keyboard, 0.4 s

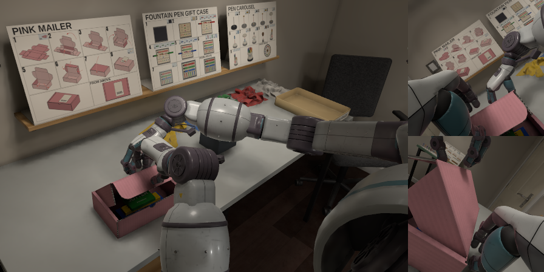R -154 714 887, -19 97 -17, -73 -25 -64, 16, tips 21 40 153, 30 76 154, 6 76 154. L -97 578 728, -29 90 32, 61 43 -67, 39, tips 22 -29 153, 30 -88 154, 6 -88 154. Base. Camera 763, 5 52 85, 100 -10 0

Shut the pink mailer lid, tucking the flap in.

R> x1 L> a8 f34 w4 e1
